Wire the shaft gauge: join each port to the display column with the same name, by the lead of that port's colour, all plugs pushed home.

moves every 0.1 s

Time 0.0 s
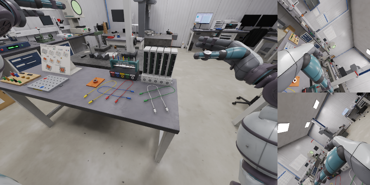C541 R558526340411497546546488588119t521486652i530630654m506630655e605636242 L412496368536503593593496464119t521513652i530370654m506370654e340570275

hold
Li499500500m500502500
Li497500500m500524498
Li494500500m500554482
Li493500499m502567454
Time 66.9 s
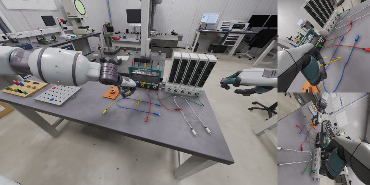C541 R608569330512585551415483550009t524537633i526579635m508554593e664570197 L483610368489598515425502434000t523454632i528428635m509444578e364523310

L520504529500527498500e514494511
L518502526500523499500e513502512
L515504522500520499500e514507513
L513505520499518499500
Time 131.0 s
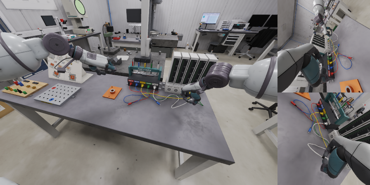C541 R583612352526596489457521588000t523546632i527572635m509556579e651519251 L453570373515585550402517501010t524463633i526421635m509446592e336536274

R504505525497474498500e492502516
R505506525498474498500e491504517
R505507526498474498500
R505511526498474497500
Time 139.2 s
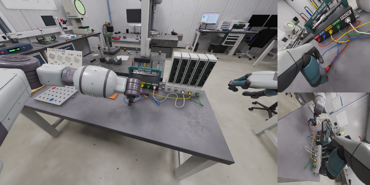C541 R617571329513585551415483550009t525537633i526580635m509554593e666536183 L482626367480598501514504401010t524463633i526421635m509446592e385545328

hold
hold
L502505501500502500500
L503512503500503500500
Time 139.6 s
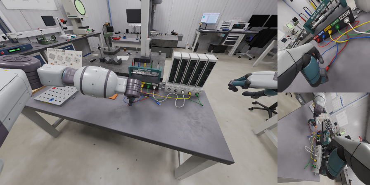C541 R617571329513585551415483550009t525537633i526580635m509554593e666536184 L483627368480598501512504401010t524463633i526421635m509446592e386545328

L502516503
L501516501
L500513500
L500510500
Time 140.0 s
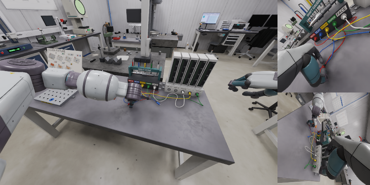C541 R617571329513585551415483550009t525537633i526580635m509554593e666536183 L484634368480598501511504401010t524463633i526421635m509446592e387549328

L500506499
hold
L499502500
Li499500501e499497500
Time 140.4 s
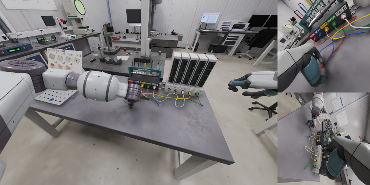C541 R617571329513585551415483550009t525537633i526580635m509554593e666536184 L484634368481598502511504401009t524463633i526421634m509446592e387550328

hold
hold
Lt500499501i500501501
Lt500496501i500504501
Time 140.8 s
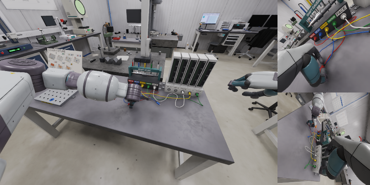C541 R617571329513585551415483550009t525537633i526580635m509554593e666536184 L484634368481598502511504401008t524462633i526422635m509446592e387549329

hold
L499503499499500500500t500496500i500505500
Lt500497500i500505500
hold
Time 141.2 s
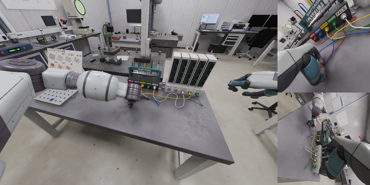C541 R617571329513585551415483550009t525537633i526580635m509554593e666536184 L484634368481598502511504401002t524458633i527427635m509446592e387549328

Lt501498498i501503499
Lt502487493i503513493m500500497
Lt503478487i504521487m500501496
L500502500t503475486i504523486
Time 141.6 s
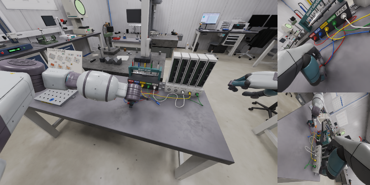C541 R617571329513585551415483550009t525537633i526580635m509554593e666536184 L484634368481598501511504401000t524456631i528429634m509446590e387549328

Lm500500496
Lm500500496
Li504523486m500500496
Lm500500496
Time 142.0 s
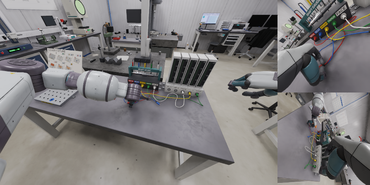C541 R617571329513585551415483550009t525537633i526580635m509554593e666536184 L484634368481598501511504401000t522455631i528429634m509446585e387549329

hold
L499501500t506476487i505524485m500500496
L499495500
L500487500500501500500
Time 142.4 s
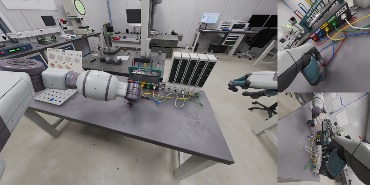C541 R617571329513585551415483550009t525537633i526580635m509554593e666536183 L484633368481598501511503401000t522455632i527429635m509446581e386549328

L505473500500505500500t506477487i505523485m500499498e497485499
L510462500501509500500t505480490i504520488m500499498e497479499
L520453501501516500500t505484493i503517491m500499497e498476499
L530452502501523500500t504488495i502513494m500499498e499476499
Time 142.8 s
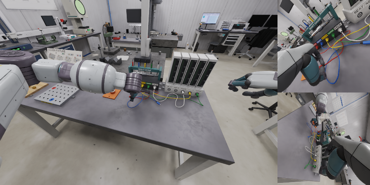C541 R617571329513585551415483550009t525537633i526580635m509554593e666536184 L490615369481598506492505400000t522455632i528430635m509445578e385541328

L540461504501528500500t504487494i502513493m500498499e504480502
L546474505501532499500t504484492i503515491m500499500e509486504
L550486505501533499500t504481490i504518489e511493506
L552492506502534498500t504479488i504520487m500500501e512497506
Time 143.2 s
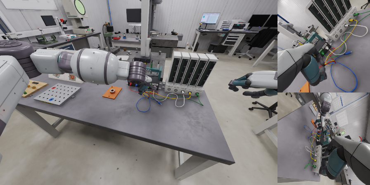C541 R617570328513585551415483550009t525537633i526580635m509554593e666536183 L511604371486598516447507415000t522456633i527430636m509444577e389533329

L554498506502534497500t505476486i505522485e517500508
L555503505501534497500t506474484i506524483e522501510
L557508505500533497500t506475485i505524483e526503512
L558507507500533497500e532499513
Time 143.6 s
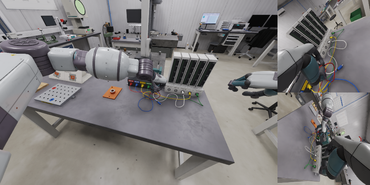C541 R617571329513585551415483550009t525537633i526580635m509554593e666536184 L535606373498598522413509451000t522455633i527430636m509444578e399533334

L554510507500530497500e536499513
L550509508500527497500e538498512
L543509507500523497500e535502510
L537509507500520497500e530508508
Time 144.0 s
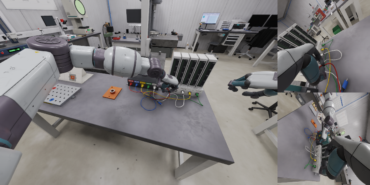C541 R617571329513585551415483550009t525537633i526580635m509554593e666536184 L556610377509597521402512487000t522455632i527430636m509444578e416532340

L532512507499518497500
L530515508499516498500
L528518510500516498500
L527522512500516498500
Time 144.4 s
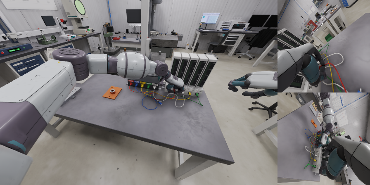C541 R617571329513585551415483550009t525537633i526580635m509554593e666536184 L569616380516597517402515512000t522455632i527430636m509444578e428543343

L523527517500514499500
L519529520500512499500
L512523517500507499500
L506514512501503499500e513511499
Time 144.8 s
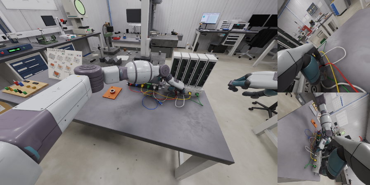C541 R617571329513585551415483550009t525537633i526580635m509554593e666536183 L576626387520597513404516525000t522455632i527430636m509444578e441560342

L502504507e505501500
Lt506476486i505523484
Lt505480489i504520488m500500499
Lt504483491i503516490m500499497
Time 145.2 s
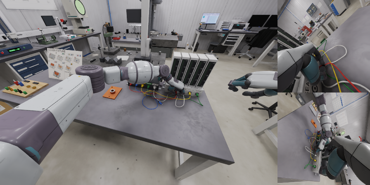C541 R617571329513585551415483550009t525537633i526580635m509554593e666536184 L577627389520597514405516526000t522455633i528430636m509444578e443561342

Lt503487494i502512493m500499498
Lt503488494
Lm500501501
L499500501
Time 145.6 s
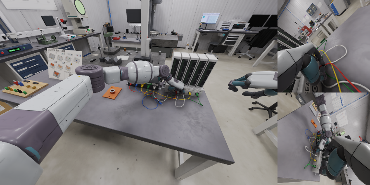C541 R617571329513585551415483550009t525537633i526580635m509554593e666536184 L577627389520597515405516526000t522456633i527430636m509443576e443561342

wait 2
Lm500500501
hold
L501501500
L502502501
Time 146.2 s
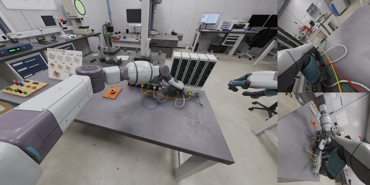C541 R617571329513585551415483550009t525537633i526580635m509554593e666536184 L577628389520597515405516526000t522456633i527430636m509444578e443561342

L502502503
L501501503
L501500503
L501500503
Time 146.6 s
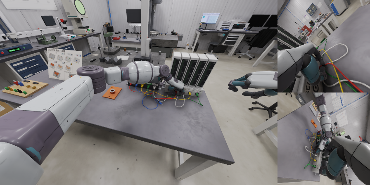C541 R617571329513585551415483550009t525537633i526580635m509554593e666536184 L577628391520597515405516526000t522456633i527430636m509444578e444561342

L501499504
L500499505
L500498505t504485493i503514492m500500501
L500498505t504482491i503516490
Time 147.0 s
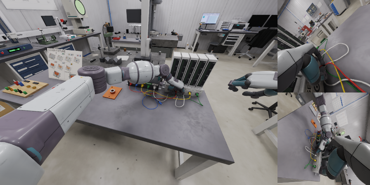C541 R617571329513585551415483550009t525537633i526580635m509554593e666536184 L577628392520597515405516526000t523456633i528430636m509444578e445562342

L500498505t504480489i503518488
Lt503478487i501520486
L501499504t504475486i503523485
Lt505474485i504524484
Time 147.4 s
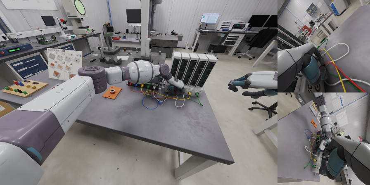C541 R617571329513585551415483550009t525537633i526580635m509554593e666536184 L577627392520597514405516526000t523455633i528430636m509444579e445562342

hold
Lt505474484
L499499505
L500498508
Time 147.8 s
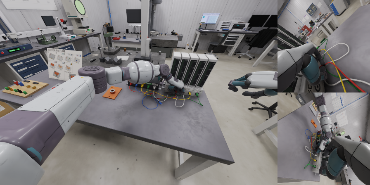C541 R617571329513585551415483550009t525537633i526580635m509554593e666536184 L577628392520597514405516526000t523455633i528430636m509444579e445562342

L500497511
L500497513501500500500
L500497513
L500498511
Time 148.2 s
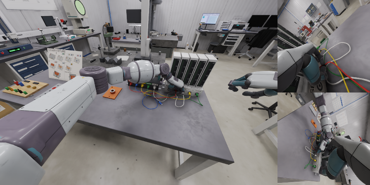C541 R617570329513585551415483550009t525537633i526580635m509554593e666536184 L578627394520597515405515527000t525456633i528430636m509444579e447562342

hold
hold
L499500505t502482491i503517490
L499500500t500496498i500504498
L499500499t500501500i501500500
